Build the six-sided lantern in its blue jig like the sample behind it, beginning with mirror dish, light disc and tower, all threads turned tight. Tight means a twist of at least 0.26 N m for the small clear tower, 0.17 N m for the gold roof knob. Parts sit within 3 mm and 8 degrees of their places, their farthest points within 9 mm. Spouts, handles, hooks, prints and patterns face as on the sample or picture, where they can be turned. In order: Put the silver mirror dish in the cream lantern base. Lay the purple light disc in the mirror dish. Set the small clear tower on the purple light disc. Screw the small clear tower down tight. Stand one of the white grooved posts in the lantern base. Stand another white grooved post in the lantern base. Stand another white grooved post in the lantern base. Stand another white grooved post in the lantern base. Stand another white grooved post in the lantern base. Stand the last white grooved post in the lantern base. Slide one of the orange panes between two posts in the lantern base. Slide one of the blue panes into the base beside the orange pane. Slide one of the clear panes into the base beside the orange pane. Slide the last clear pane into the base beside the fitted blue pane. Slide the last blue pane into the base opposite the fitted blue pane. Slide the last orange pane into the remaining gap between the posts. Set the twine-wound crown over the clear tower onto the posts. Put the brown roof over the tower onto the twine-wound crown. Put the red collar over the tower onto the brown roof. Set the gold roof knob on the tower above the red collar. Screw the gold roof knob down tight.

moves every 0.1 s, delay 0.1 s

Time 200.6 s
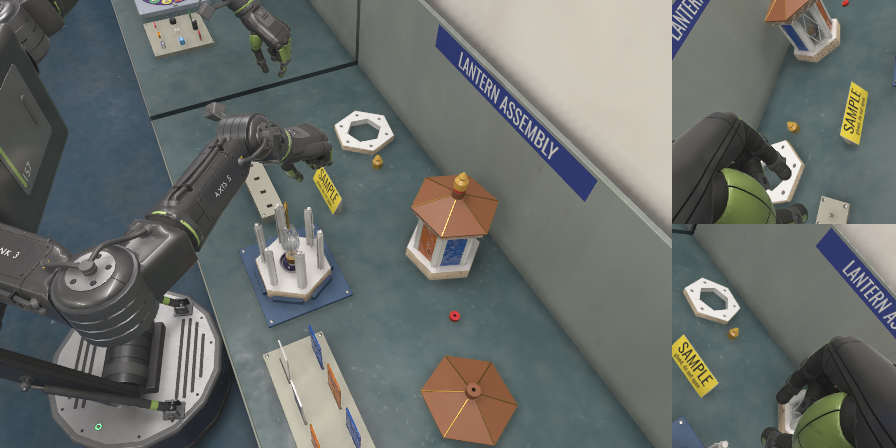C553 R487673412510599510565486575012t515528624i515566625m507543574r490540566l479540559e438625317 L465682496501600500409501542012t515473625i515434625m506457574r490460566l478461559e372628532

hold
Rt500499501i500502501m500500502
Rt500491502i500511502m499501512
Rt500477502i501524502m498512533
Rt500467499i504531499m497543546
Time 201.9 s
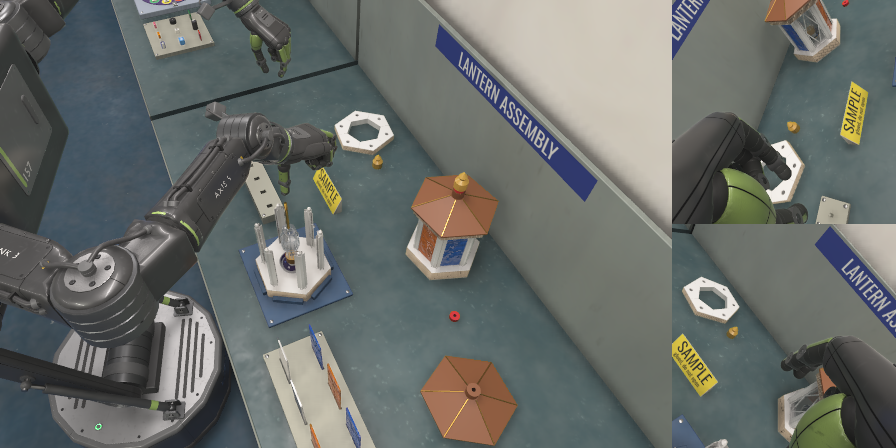C553 R488673411509599509566487574089t515495624i523597626m506599625r490540566l479539559e438625317 L465682496501600499409501542012t515473625i515434625m506457574r490460566l478461559e372628532

R504504472500504500500t500511500i500490500m500488500e493499484
R505507467499505501500t500512500i500489500m500488500
R505510464499505501500t500512500i500489500m500488500
R505512463500505500500t500511500i500489500m500488500
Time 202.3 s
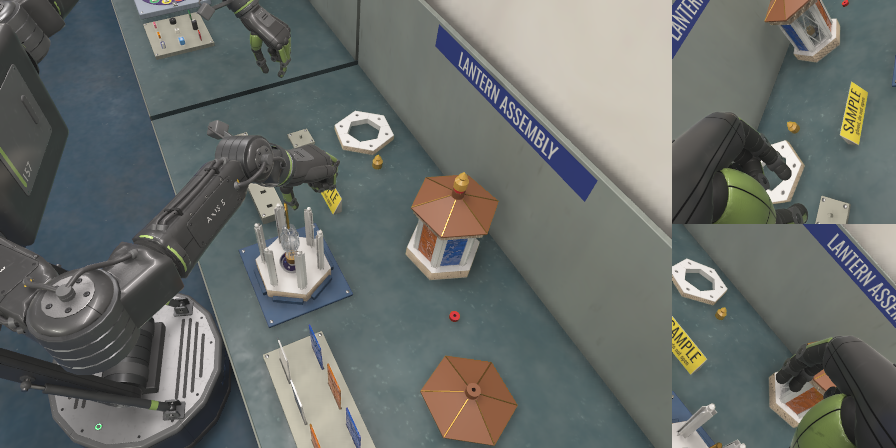C553 R490675399509599508571488570058t515511625i523583626m506584625r490540566l479539559e435625310 L465682496501600500409501542012t515473625i515434625m506457574r490460566l478461559e372628532

R506514462500506500500t500509500i500488500m500488500
R506514462499505501500t500509500i500487500m500488500
R506514462499505501500t500510500i500489500m500489500e487505481
R506514462499505501500t500509500m500495500e487505482
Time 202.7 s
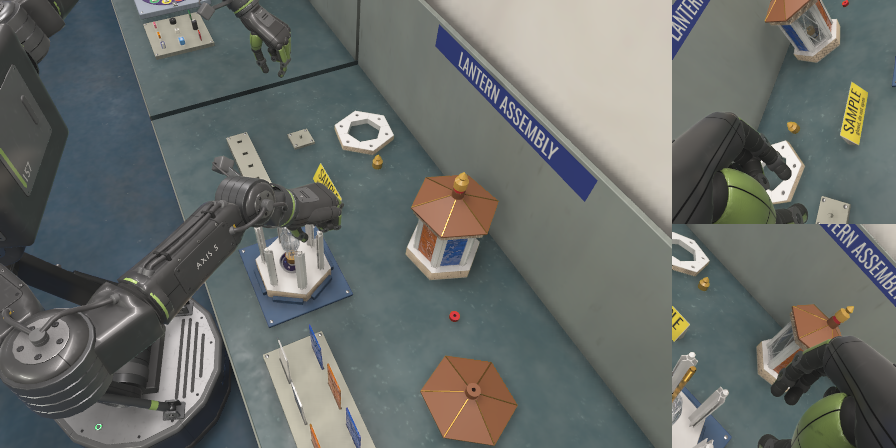C553 R493681382509599507576489564030t515523625i523568626m506569625r490540566l479539559e429629300 L465682496501600500409501542012t515473625i515434625m506457574r490460566l478461559e372628532

R506514462500505501500t500504500m500496500e486505482
R506514463500505500500t501502499i500498499
R505515463499505500500t501507498i500496499m500495499r500501498l500500499
R506514462499506501500t500501500i501500500m500499500r500501500l500500501
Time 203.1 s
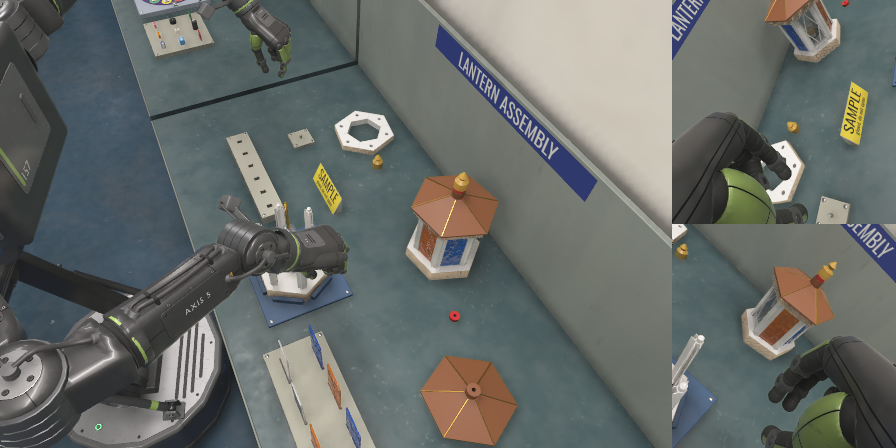C553 R495688366509599505581490558018t515530624i523563625m506563625r490540566l479539559e423631292 L465682496501600500409501542012t515473625i515434625m506457574r490460566l478461559e372628532

R506513462499506501500i500501500m500501500l500500501
R506513463500505500500r500500501
R506514463500505500500i500501500
R505515464499505501500
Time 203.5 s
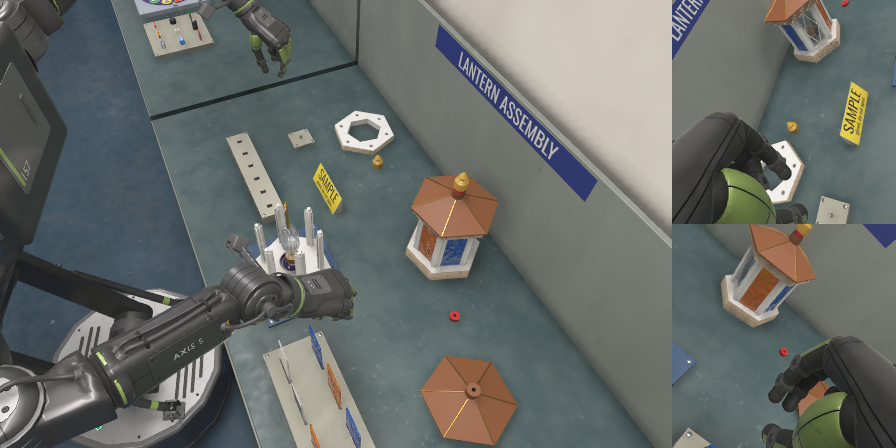C553 R498695349508600504585491551017t515531624i523563625m506563625r490540566l479539560e417634286 L465682496501600500409501542012t515473625i515434625m506457574r490460566l478461559e372628532

R506515464499505501500
R505516467500505501500e494503495
R504516472500505500500e498502498
R503515479499504500500e500504500
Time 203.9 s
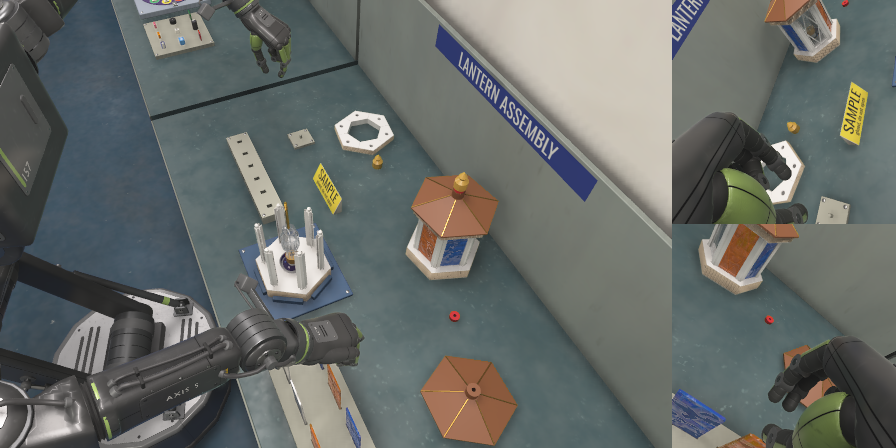C553 R501702334506600503589493545018t515531624i524563625m506564625r490540566l479539560e413636283 L465682496500600500409501542012t515473625i515434625m506457574r490460566l478461559e372628532

R502514488
R500511495500501500500
R499505498
R499500500
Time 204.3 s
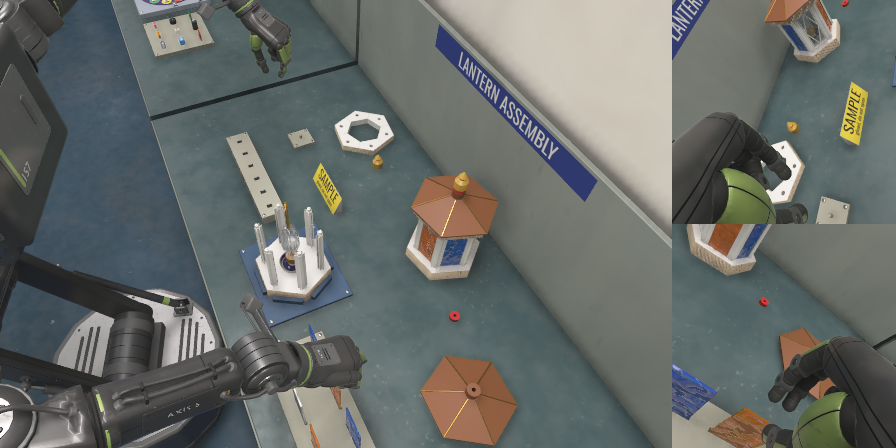C553 R502708329506600503591493542018t515531624i524563625m506564625r490540566l479539560e413638283 L465682496501600500409501542012t515473625i515434625m506457574r490460566l478461559e372628532

hold
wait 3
R499498501
hold
hold
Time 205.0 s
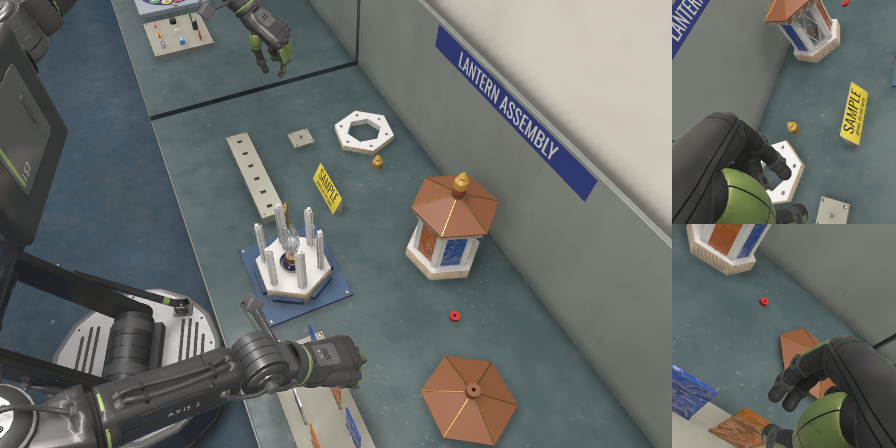C553 R502708330506600503591493542018t515531624i524563625m506564625r490540566l479539560e413638283 L465682496501600500409501542012t515473625i515434625m506457574r490460566l478461559e372628532

hold
R499505499
R499511498
R498513499
R498511500
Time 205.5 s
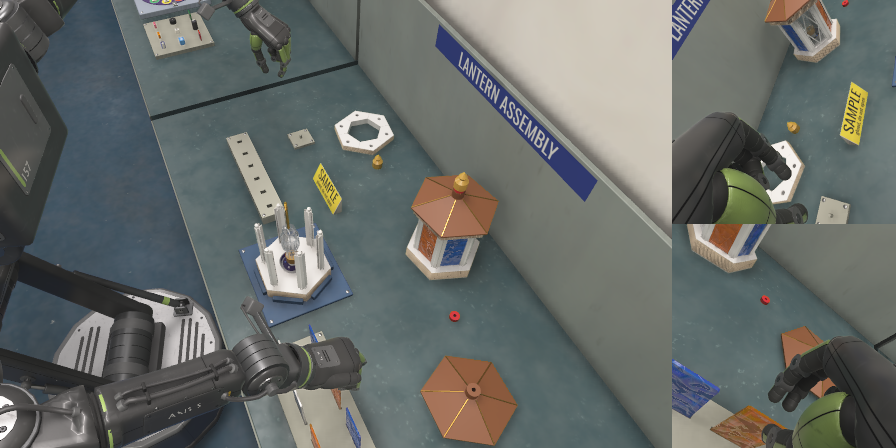C553 R502711329506600503591493542018t515531624i524563625m506564625r490540566l479539560e413639283 L465682496501600500409501542012t515473625i515434625m506457574r490460566l478461559e372628532

R499507500
hold
hold
hold
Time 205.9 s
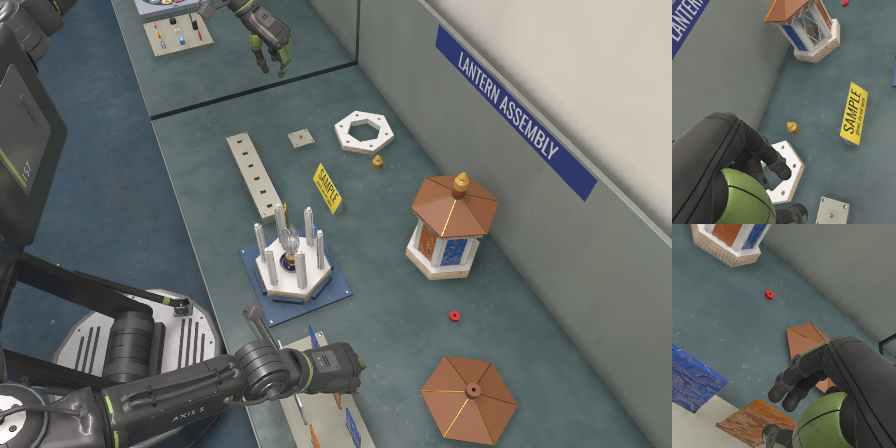C553 R502714329506600503591493542018t515531624i524563625m506564625r490540566l479539560e414641284 L465682496501600500409501542012t515473625i515434625m506457574r490460566l478461559e372628532

Rt500505500i500496500m500495500
hold
Rt500505500i500495500m500495500
Rt500505500i500495500m500495500
Rt500505500i500495500m500495500
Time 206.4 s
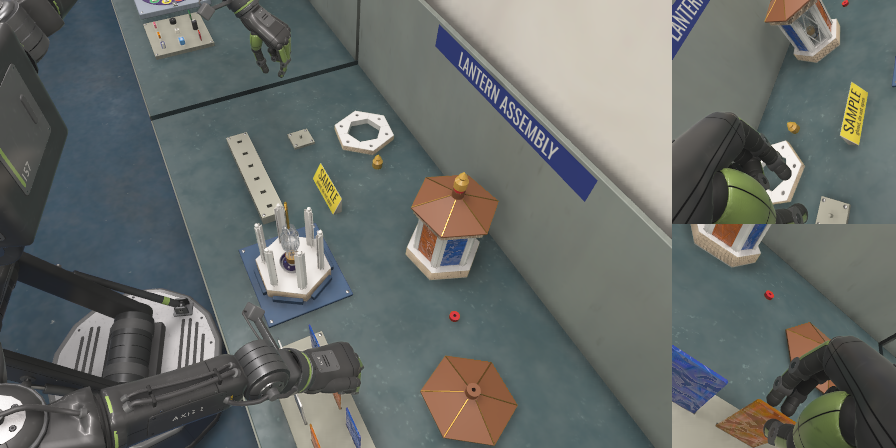C553 R502714329506600503591493542008t515536625i524558625m506558625r490540566l479539560e414641284 L465682496501600500409501542012t515473625i515434625m506457574r490460566l478461559e372628532

Rt500505500i500495500m500495500
Rt500505500i500495500m500495500
Rt500503499i499499500m500499499l500500499
Rt501509496i499497498m500497497r500500498l500500498
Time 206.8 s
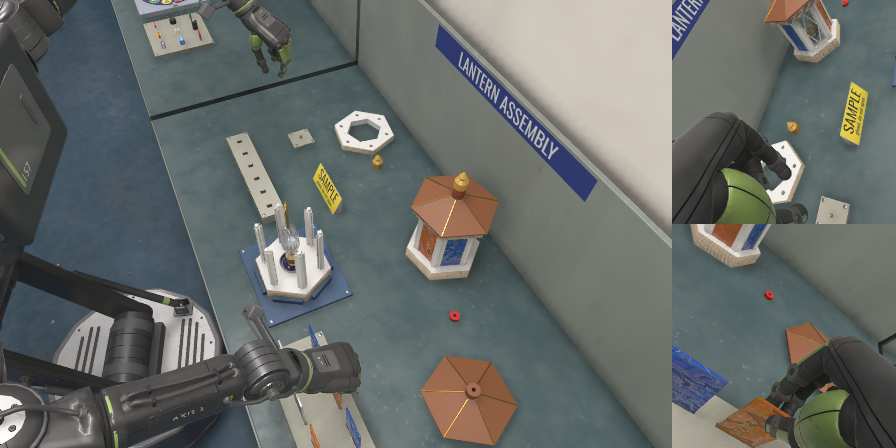C553 R502714329506600503591493542000t515539625i524554626m506554626r490540566l479539560e414641284 L465681496501600500409501542012t515473625i515434625m506457574r490460566l478461559e372628532

Rt501515494i498495497m499495496r500500497l501500497
R499494500i499494497m499493496r500500497
R499485500r500500497l501501497
R499476499m500493497r500500497
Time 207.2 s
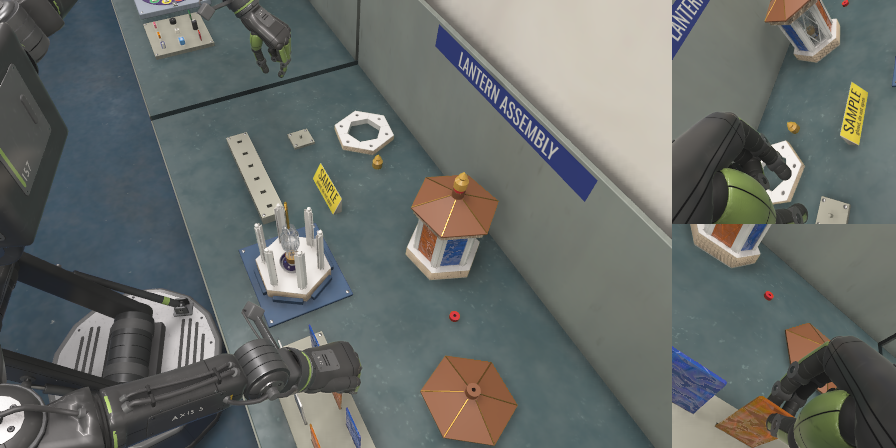C553 R502713329506600503591493542000t515541624i524554625m506554625r490540563l479539557e413640284 L465682496501600500409501542012t515473625i515434625m506457574r490460566l478461559e372628532

R499471500500498500500i498494498r500500497l500500498
R499464500500494500500r500500497l500500498
R499454500500491500500
R498448503500488500500r500501497l500501498e499485499 Le500500500
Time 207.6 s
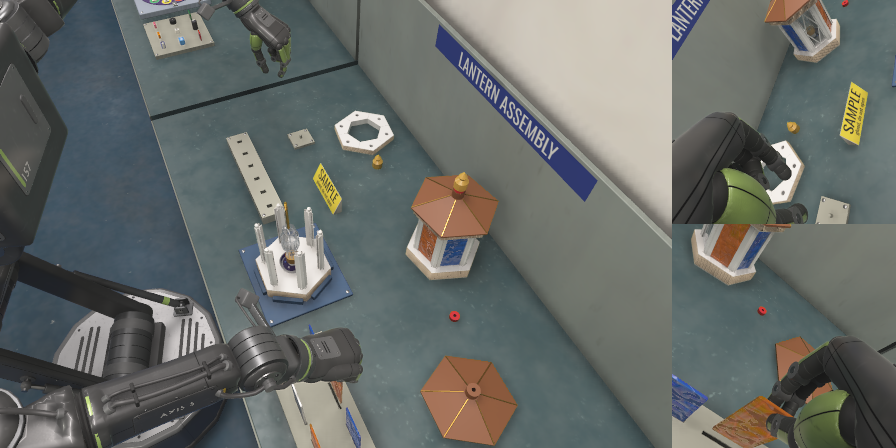C553 R501699329506600503588493547000t515541624i523554625m506554625r490540560l479540554e411637282 L465681496501600500409501542012t515473625i515434625m506457574r490460566l478461559e372628532

R498448508500487500500e502484502
R497452519500486500500
R495461531500486500500r499501499l500501498
R495470541500486500500
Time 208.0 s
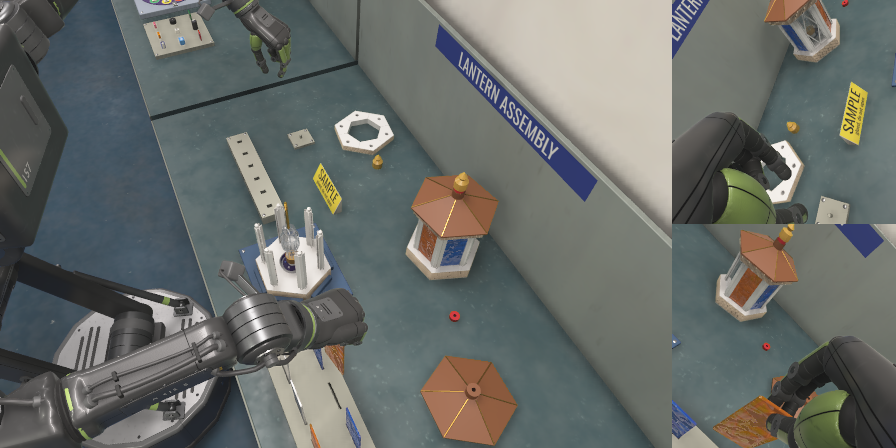C553 R500677335506600504577493564000t515541624i523554625m506554625r490541557l479541552e412631282 L465682496501600500409501542012t515473625i515434625m506457574r490460566l478461559e372628532

R494481548500487501500
R494487551500488501500r500501499e520492520
R493490551500489500500e521492522
R493490551500489500500e522494525
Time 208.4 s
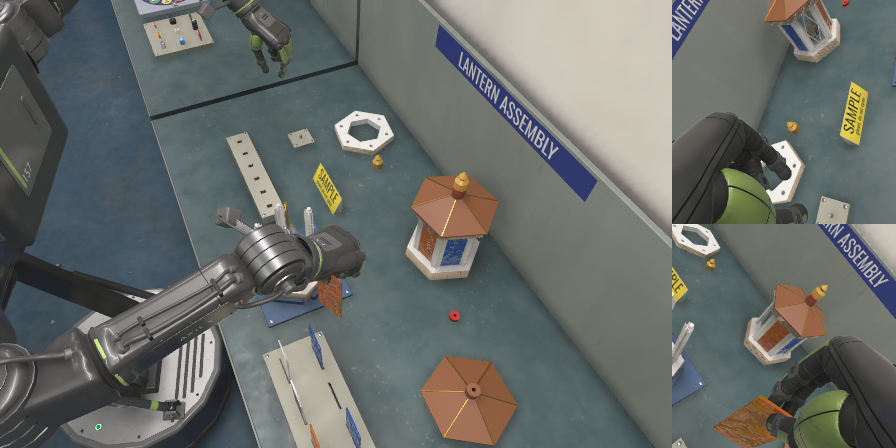C553 R498670357504600504563494578000t515541624i523554625m506554625r490542556l478542551e420627289 L465682496500600500409501542012t515473625i515434625m506457574r490460566l478461559e372628532

R493489551500488500500e521494527
R493490550500488500500
R492490550500489500500
R489490550501489500500
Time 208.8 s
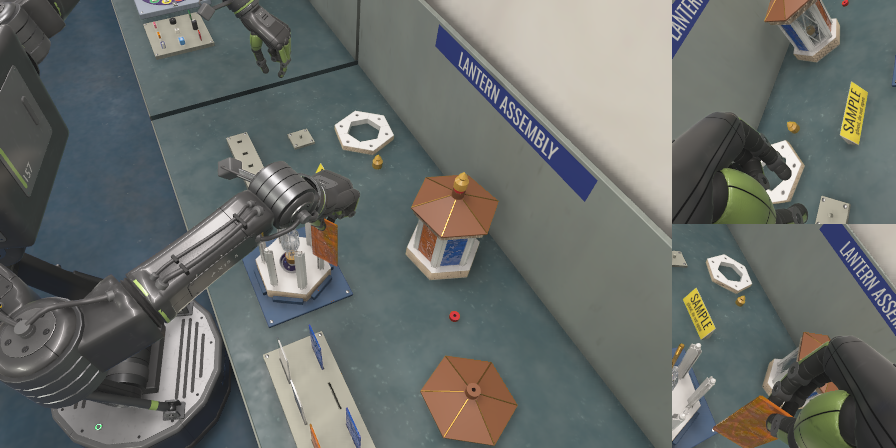C553 R496665379503600504548494588000t515541624i523554625m506554625r490542556l478542551e429625301 L465682496501600500409501542012t515473625i515434625m506457574r490460566l478461559e372629532

R485490550501488500500e516494531
R480490546500488499500
R473490544500488499500
R471499538500487500500
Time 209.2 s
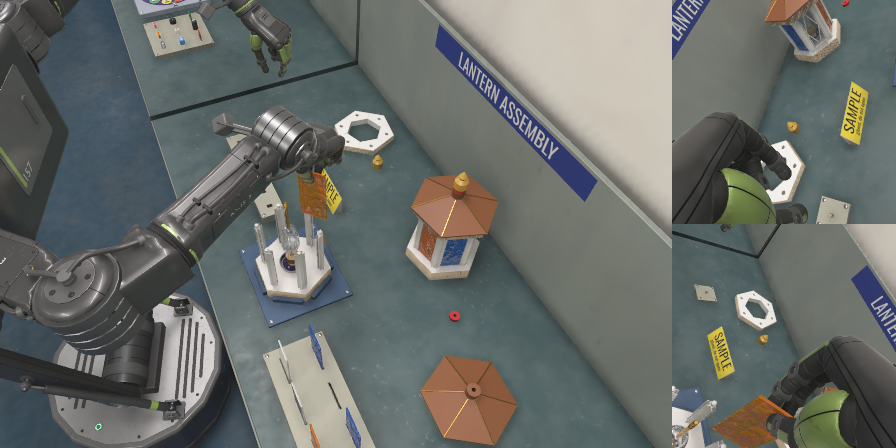C553 R489662401503600505531494595000t515541624i523554625m506554625r490542556l478542551e436622313 L465682496501600500409501542012t515473625i515434625m506457574r490460566l478461559e372628532

R474513531501486500500
R481523521501488500500
R491524508500493500500e504511508
R497517501500497500500
